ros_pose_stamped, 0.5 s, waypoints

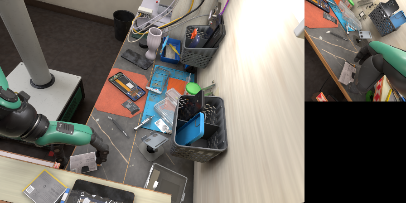R 490 600 45, 22 14 -96, -38 93 5, 77, tips 21 9 153, 30 107 155, 6 107 154. Camera 673 750 617, -62 3 -78, -17 97 17
pose: {position: {x: 0.4905, y: 0.5999, z: 0.0447}, orientation: {x: -0.187, y: 0.973, z: 0.048, w: 0.124}}
gripper: {position: 0.0773}
thumb: {thumb_x: 0.0213, thumb_y: 0.0092, thumb_z: 0.1534}
index: {index_x: 0.0298, index_y: 0.1068, index_z: 0.1548}
middle: {middle_x: 0.0058, middle_y: 0.1069, middle_z: 0.1543}

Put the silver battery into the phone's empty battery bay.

pose: {position: {x: 0.4912, y: 0.6052, z: 0.0231}, orientation: {x: -0.183, y: 0.974, z: 0.047, w: 0.123}}
gripper: {position: 0.0774}
thumb: {thumb_x: 0.0215, thumb_y: 0.0089, thumb_z: 0.1534}
index: {index_x: 0.0298, index_y: 0.1070, index_z: 0.1548}
middle: {middle_x: 0.0058, middle_y: 0.1067, middle_z: 0.1543}
